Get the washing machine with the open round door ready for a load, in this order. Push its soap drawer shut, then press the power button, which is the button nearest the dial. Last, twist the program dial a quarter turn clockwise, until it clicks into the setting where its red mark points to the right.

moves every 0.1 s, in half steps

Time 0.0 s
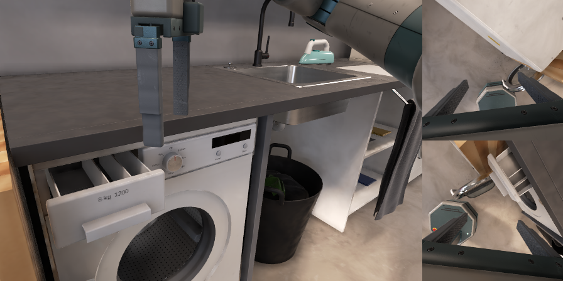C522 R486535350500600500515500599128e557486392 L402525260500600500514500599128e446472188

R502498498500500500460 L502498498
R498504496496502504460
R492512493490506507460e510530507
R487526491479512513460e523556512
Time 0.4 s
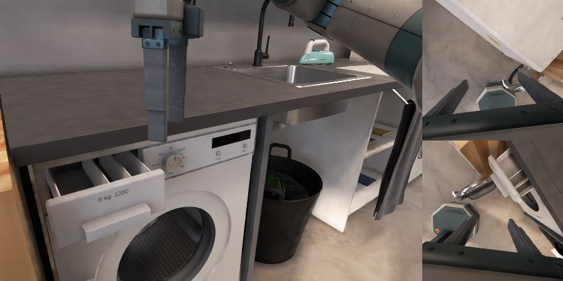C522 R485536350498600498516502599081e558488392 L402525260500600500514500599128e446472189

R479536489471516518460
R475544488467518522460
R473544488464520526460
R473544486464520526500
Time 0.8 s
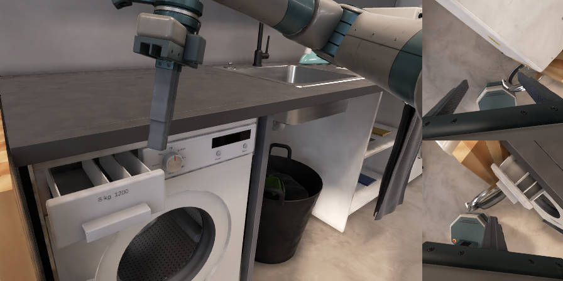C522 R481543348486597480524522594000e565501394 L402525260500600500514500599128e446472189

R473544486462522526500
R473544486462522526500
R473542488464522526500
R477538490464522526500
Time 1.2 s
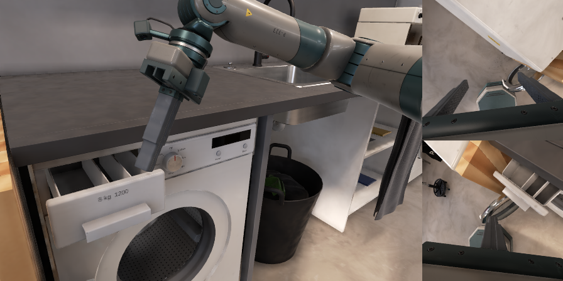C522 R476552346467586461531549581000e576515394 L402525260500600500514500599128e446472189

R480536493466524526500
R482536495464524526500
R482534495466524526500
R484534495466526526500
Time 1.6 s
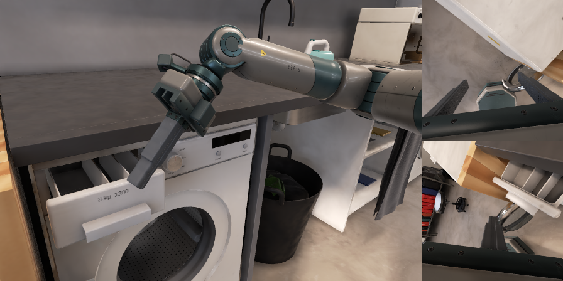C522 R472559345449570450532569565000e588527390 L402525260500600500514500599128e446472189

R486532495468528524500
R490532497468530524500
R492528499470530524500
R494528502470532522500
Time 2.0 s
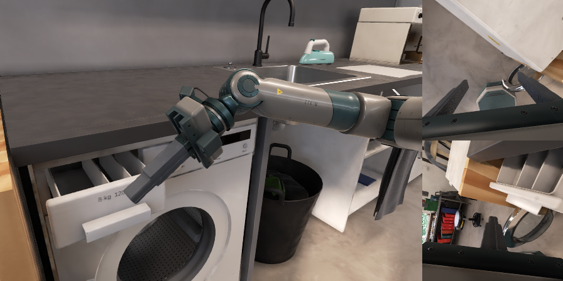C522 R470564345433554449531582547000e599539384 L402525260500600500514500599128e446472189

R498526502472534522500
R500526502475536520500
R502524502477538521500e558566440
R502524506479540517500e552554445
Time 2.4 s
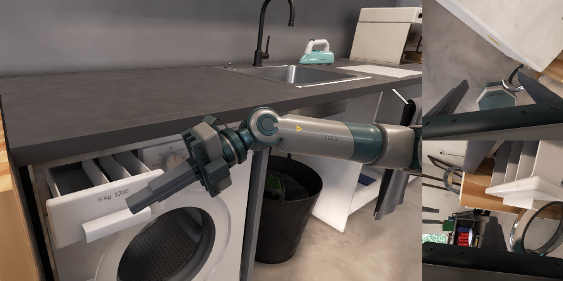C522 R470569346416536459528593525000e610551375 L402525260500600500514500599128e446472189

R503524508481542513500e547544449
R505522508483544509500e542548447
R507518509486544507500e533582426
R508512507486542507500e520608409
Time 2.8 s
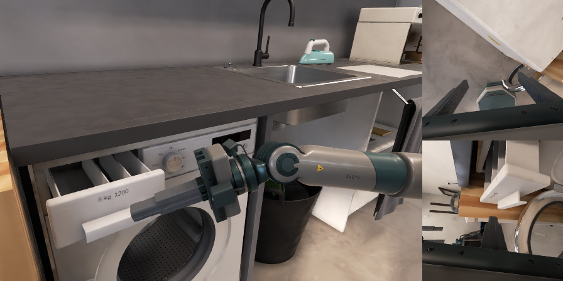C522 R470573348407528476527596510000e618560365 L402525260500600500514500599128e446472189

R505510508488536505500e508608408
R503508508492530503500e501582428
R504506506494522502500e497554450
hold
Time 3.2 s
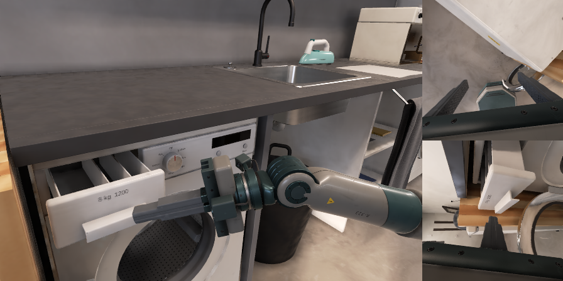C522 R471575349403525493525597499000e619576351 L402525260500600500514500599128e446472189

R502500500498506500500
R502500498500502500500
hold
R502498498
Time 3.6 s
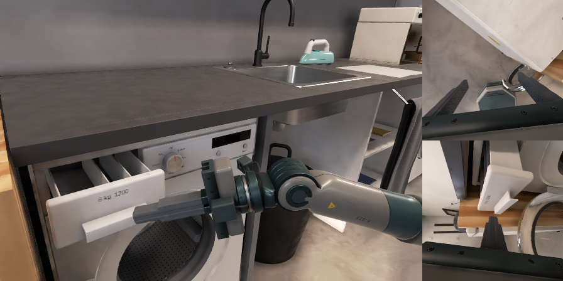C522 R471575349403525496525597497000e619578349 L402525260500600500514500599128e446472189

hold
hold
hold
R502496498
R504496496
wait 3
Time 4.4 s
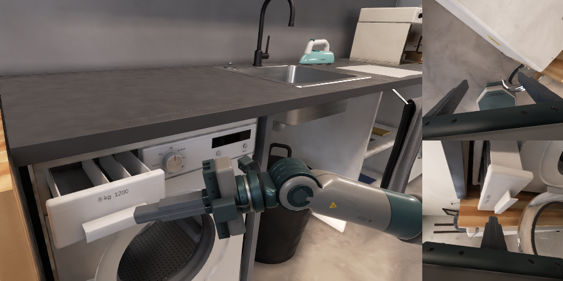C522 R471575349403525495525597497000e619578349 L402525260500600500514500599128e446472189

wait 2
R502496500
R504496500502498500500
R508494501
R512494499502496500500
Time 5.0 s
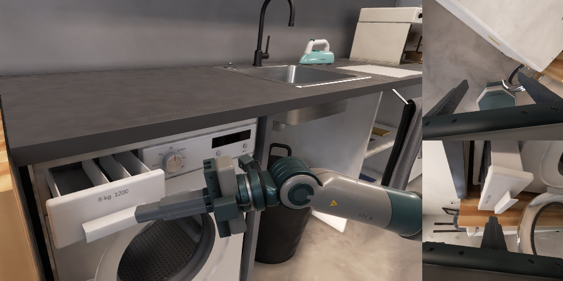C522 R472575349403525495525597498000e620576350 L402525260500600500514500599128e446472189

R514492499502494500500
R516492501502494502500e522446531
R518490501502492502500e522438535
R518488501502492502500e522430537
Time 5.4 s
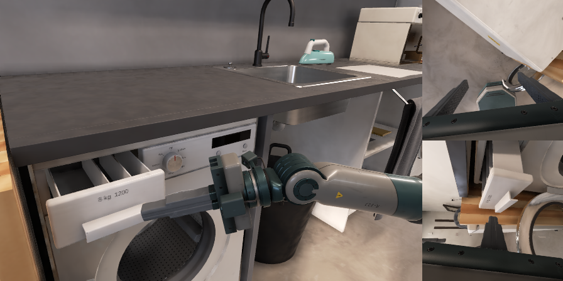C522 R475574350403525491525597500000e624568354 L402525260500600500514500599128e446472189

R518484501502490502500e519426539
R516482501502490502500e517420543
R516482501500492502500e511412547
R512480501500492504500e505408550
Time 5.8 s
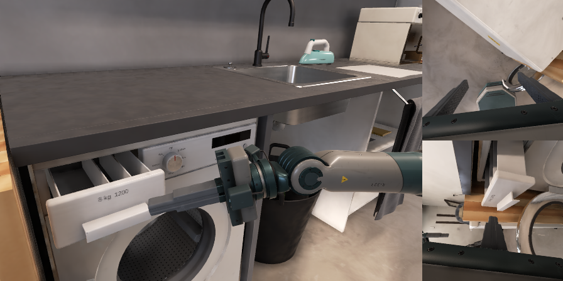C522 R477571350404524486524597502000e627555361 L402525260500600500514500599128e446472189

R508480501500492504500e497408550
R504480502498492504500e489406551
R500480502498494504500e479408551
R496482502496496504500e471410552
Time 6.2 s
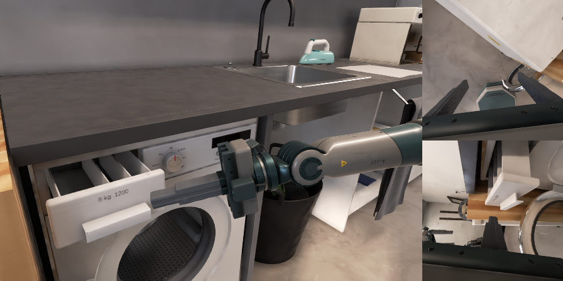C522 R478568351404521482521598502000e626538369 L402525260500600500514500599128e446472189

R492484501496496504500
R488486503496498504500e457416549
R486492503496500504500e451424547
R482496503494502504500e445438543
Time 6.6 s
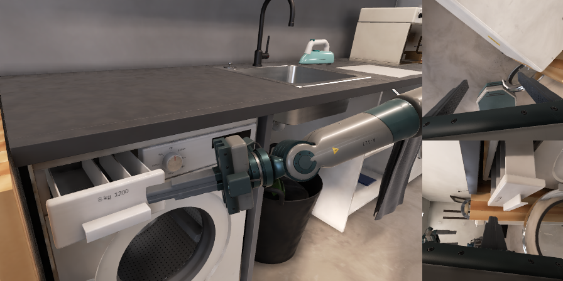C522 R475567351404519480520598499000e619523378 L402525260500600500514500599128e446472189

R482500505494504504500e441442540
R480506505494504504500e435454538
R480510505494506502500e434458536
R480514505494506500500e438470530
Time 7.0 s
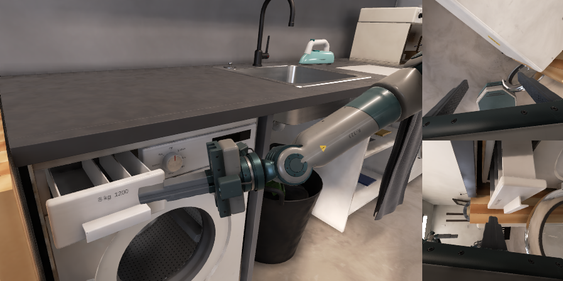C522 R472568353403517481518598495000e609515384 L402525260500600500514500599128e446472189

R482516505494508500500e442474528
R484520505494508500500e442484524
R486522505494508500500e448488523
R488520505496508500500e453494519
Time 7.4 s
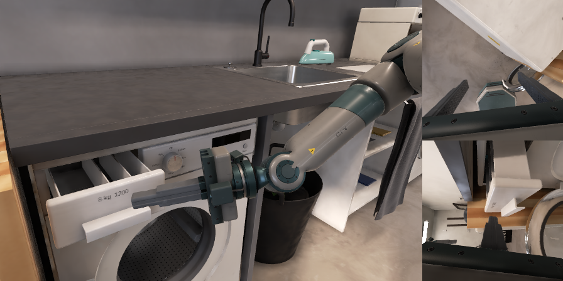C522 R469572354403517485518598490000e600511388 L402525260500600500514500599128e446472189

R490518503498508498500e459498515
R492514501498506498500e465500512
R496512500e475500508
R498508500e480500507
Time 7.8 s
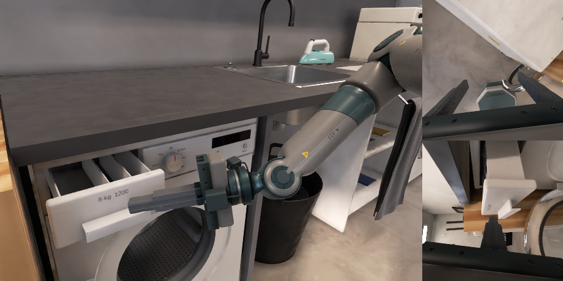C522 R467575354402517488519598488000e594510390 L402525260500600500514500599128e446472189

R500504498500502500500
hold
hold
hold
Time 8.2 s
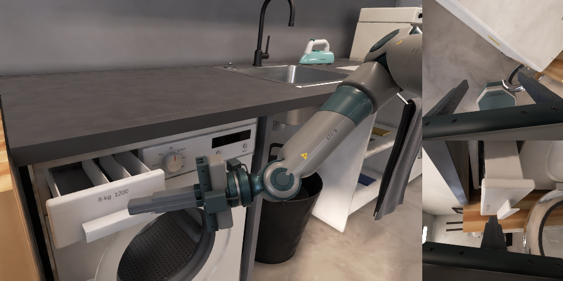C522 R467575354402517489519598488000e593510390 L402525260500600500514500599128e446472189

R489498513500512500500
R478498529502526500500
R465500544502538500500
R461502552504542500500
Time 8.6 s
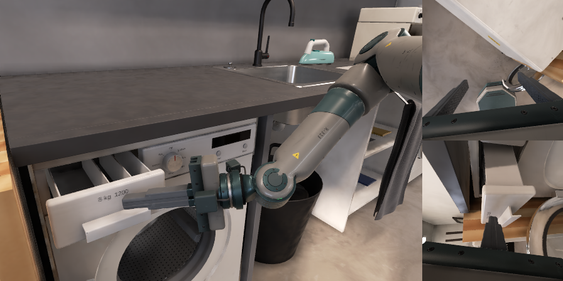C522 R464575358401517500517598486000e588511392 L402525260500600500514500599128e446472189

R456502561504546502500
R453502569506548502500
R449500573506548504500
R447500575504544504500
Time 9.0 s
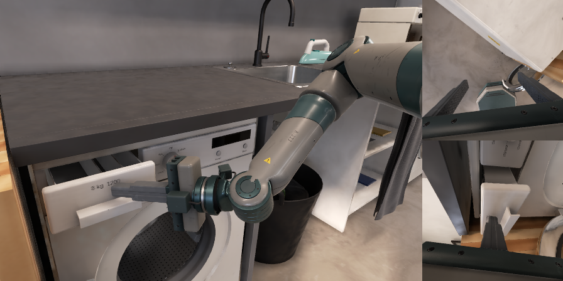C522 R454576371406515530511598485000e574515394 L402525260500600500514500599128e446472189

R449498569504538506500
R456496561504530506500
R465496548504524504500
R472496536502518504500
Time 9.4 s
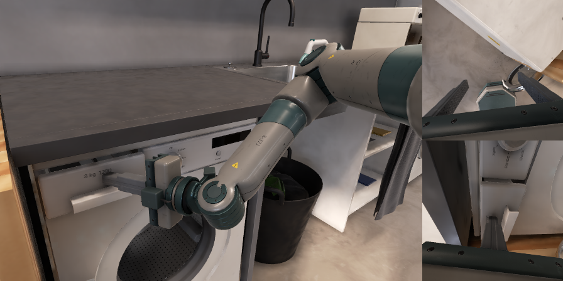C522 R447576382412512547506599485000e561519394 L402525260500600500514500599128e446472189

R480496527500512502500
R485496519500508502500
R491496513
R493496510502504502500
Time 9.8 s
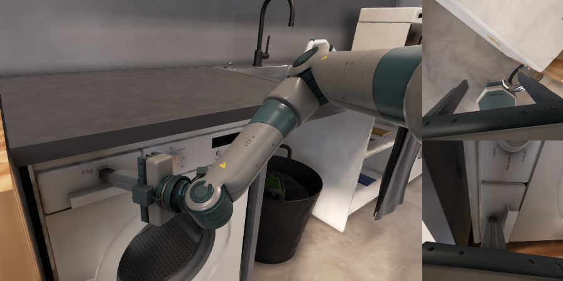C522 R444576385415511551504599485000e557520394 L402525260500600500514500599128e446472188

hold
hold
hold
R521498485500502500500
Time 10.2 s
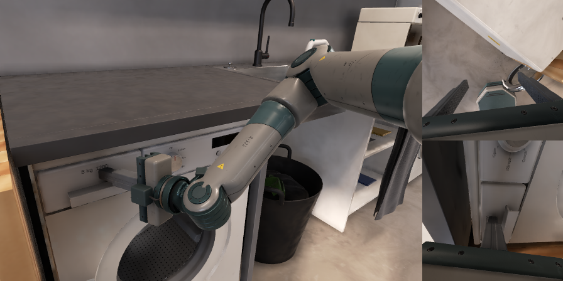C522 R444576386415510552503599486000e556520394 L402525260500600500514500599128e446472188

R546498475500504500500
R582500471502508502500
R605502483502512504500
R618506510502514504500
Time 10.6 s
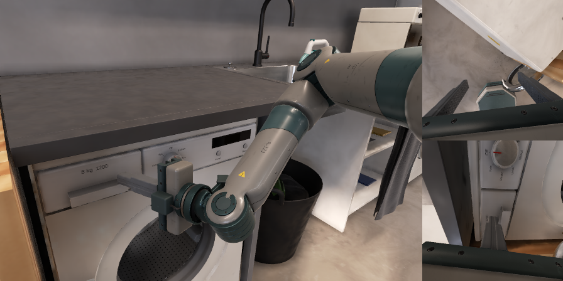C522 R455576382417510555502599486000e560521394 L402525260500600500514500599128e446472189

R616508538502516504500
R612510561504518504500
R608512571504518506500
R605512575504518506500
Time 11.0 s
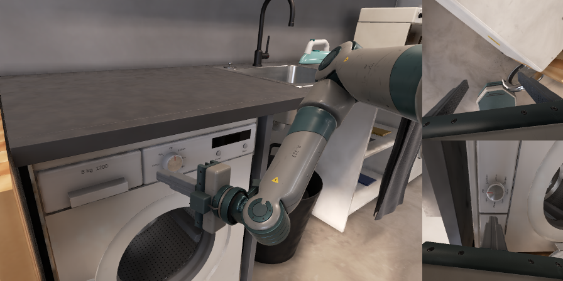C522 R477579392424506564497599487000e571518394 L402525260500600500514500599128e446472189

R605512577502516504500
R605510577502518504500
R605510577502518504500
R605512577502518504500
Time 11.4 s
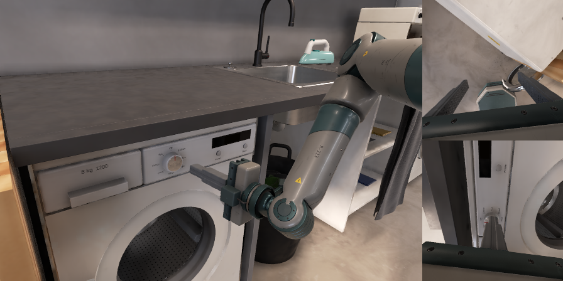C522 R494581406430504571494599489000e581513393 L402525260500600500514500599128e446472189

R603512579502518504500
R599512585502518504500
R586508590504516504500
R559506586502514504500
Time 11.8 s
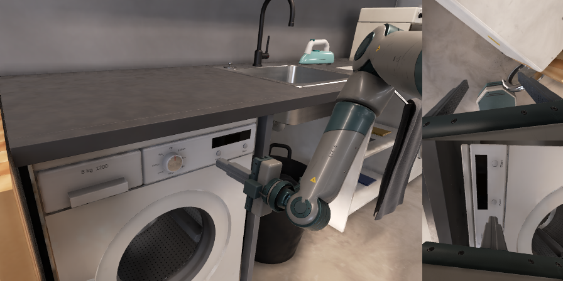C522 R510583421437501578490599491000e587509392 L402525260500600500514500599128e446472189

R531502576502510502500
R508500557500508502500
R497498540
R495498522
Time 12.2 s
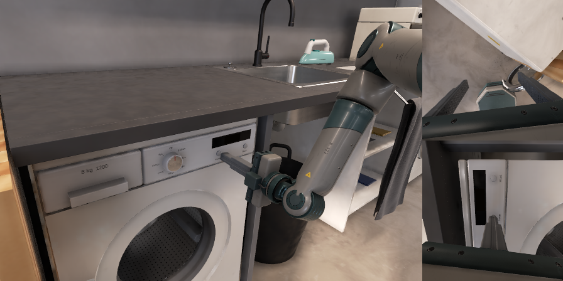C522 R512584431440500580489599491000e588508392 L402525260500600500514500599128e446472189

R497498508500502500500
hold
hold
hold
R493498508
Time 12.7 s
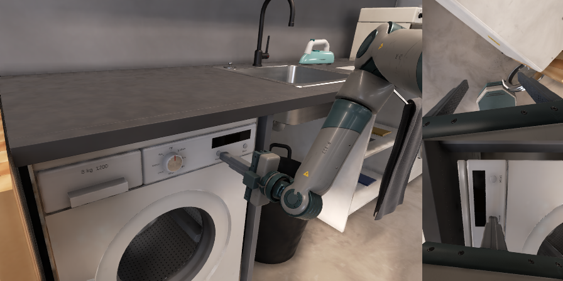C522 R512584431441500581489599491000e588508392 L402525260500600500514500599128e446472189

R487500515
R485500519
R487500517
R491498511
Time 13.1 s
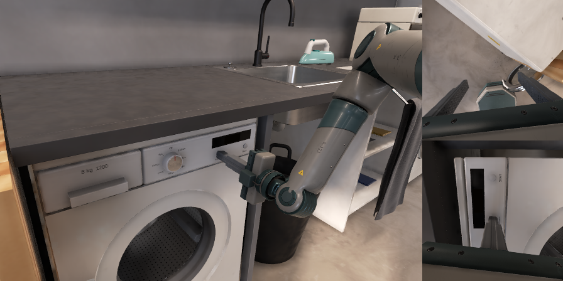C522 R510585434441500581489599491000e587509392 L402525260500600500514500599128e446472189

R493498508
hold
R500498498
R515496479
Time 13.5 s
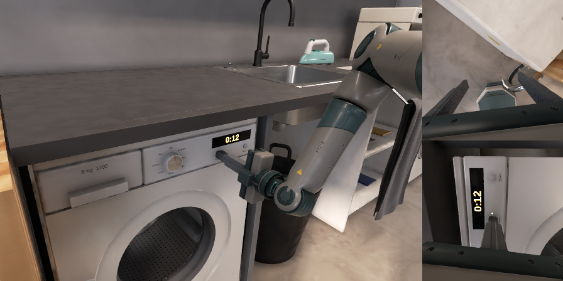C522 R509585435441500581489599491000e587509392 L402525260500600500514500599128e446472189

R531496458
R533496458
hold
hold
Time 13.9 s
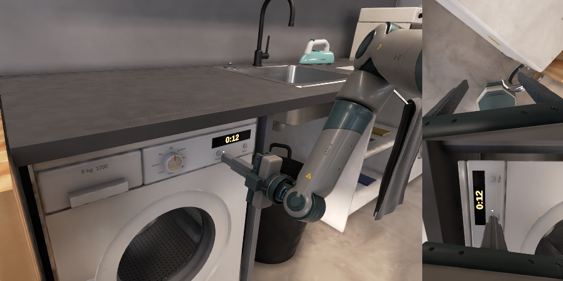C522 R513584429441500581489599491000e587508392 L402525260500600500514500599128e446472189

R502498498
hold
R498498494500500500540
R488494473500500500540
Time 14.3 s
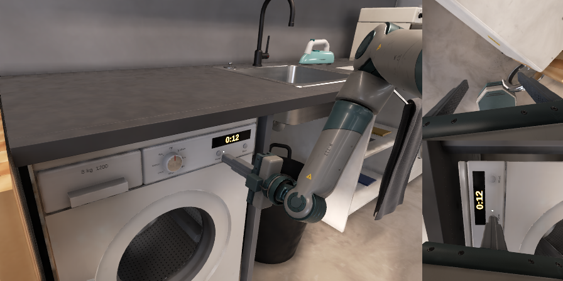C522 R513585429441500581489599491000e587508392 L402525260500600500514500599128e446472189

R473492450500500500540
R455490427502500500534
R439488416
R426486413
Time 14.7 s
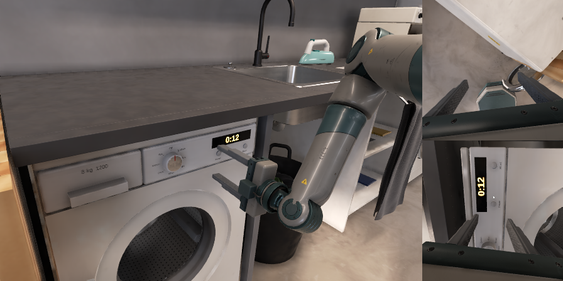C522 R507584419441500581489599492073e582512393 L402525260500600500514500599128e446472189

R419486419
R413486422500498500500
R412486432
R421488457
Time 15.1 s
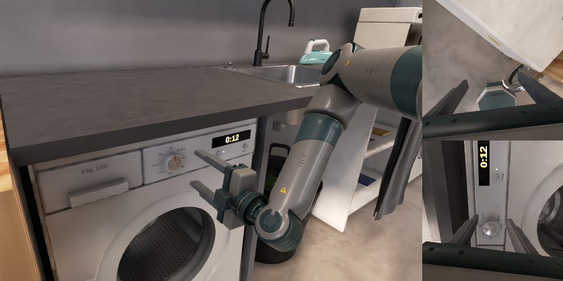C522 R492582406441500580489599492073e571519394 L402525260500600500514500599128e446472189

R437490488
R453494515
R466496528
R474496530
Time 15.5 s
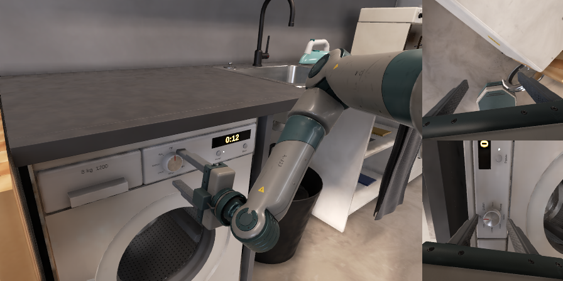C522 R483581405441500580489599492073e566522394 L402525260500600500514500599128e446472189

R480496529
R484496523
R489498517
R493498508
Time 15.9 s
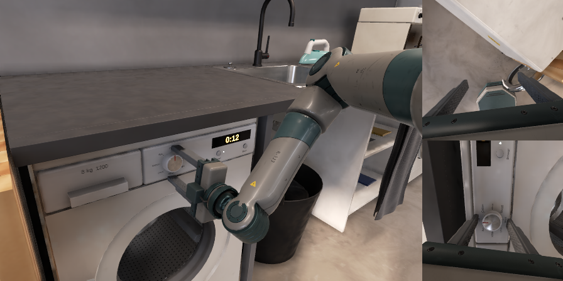C522 R479581411440500580489599492073e566521394 L402525260500600500514500599128e446472188

hold
hold
hold
R500496498500500500464
R500494498498500504500
